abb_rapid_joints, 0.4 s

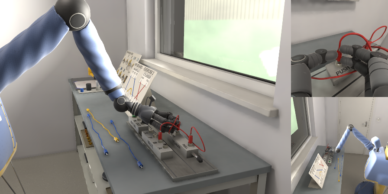R joints 131 5 -145 113 -73 -38 -49, 920 -187 96, 86 -40 -31, -42 -91 -1, 4, tips 0 -15 160, 15 10 162, -15 13 162. Torso joints 375. Base. Camera 573 -1284 538, 18 95 -27, 98 -19 -1
MoveAbsJ [131.2,5.3,-145.4,112.5,-72.6,-38.5,-49.1], vmax, fine, tool0;
g_MoveTo 4.2;
Set_thumb [0.0,-15.4,159.7];
Set_index [15.2,9.6,161.9];
Set_middle [-15.2,13.1,162.0];
Set_torso [375.5];
Set_base [0.0,0.0,0.0];

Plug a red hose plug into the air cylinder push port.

MoveAbsJ [130.1,5.0,-145.8,112.3,-72.8,-39.1,-48.4], vmax, fine, tool0;
g_MoveTo 0.0;
Set_thumb [0.0,5.7,145.7];
Set_index [15.2,-8.3,149.8];
Set_middle [-15.2,-6.4,150.5];
